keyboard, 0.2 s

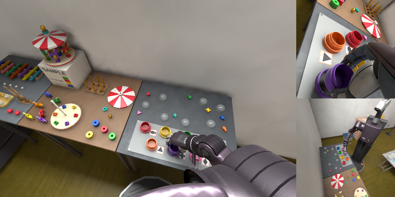R 115 620 183, 0 100 0, -77 0 64, 40, tips 12 12 104, 20 65 105, 5 64 105, -8 35 48, -18 35 43. Base. Head -20 54. Camera 679, 0 81 58, 100 0 0

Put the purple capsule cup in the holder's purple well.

> w1 x15 ring 0 1 -1 little 0 1 -1
